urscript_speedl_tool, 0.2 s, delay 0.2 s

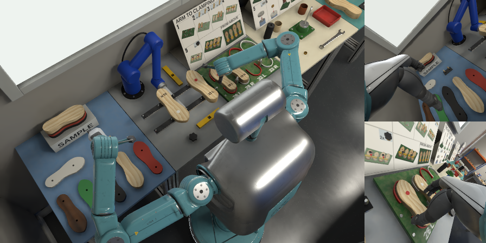R 210 1249 953, -3 100 2, 52 0 85, 76, tips 15 1 125, 21 92 126, 4 92 126. L -281 1014 455, 0 100 0, 64 0 -77, 96, tips 15 12 123, 21 -106 124, 4 -106 125. Base. Camera 1345, 0 88 48, 100 0 0

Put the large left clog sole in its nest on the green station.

speedl(in_tool([0.042, -0.050, -0.063, 0.02, 0.02, -1.55]), a=5) # right
rq_move(52) # right
set_thumb([0.000, 0.000, 0.000]) # right
set_index([0.000, 0.000, 0.000]) # right
set_middle([0.000, 0.000, 0.000]) # right
speedl(in_tool([0.000, 0.000, 0.000, 0.00, 0.00, 0.00]), a=5) # left
rq_move(0) # left
set_thumb([0.000, 0.000, 0.000]) # left
set_index([0.000, 0.000, 0.000]) # left
set_middle([0.000, 0.000, 0.000]) # left
set_base([0.000, 0.000, 0.00])
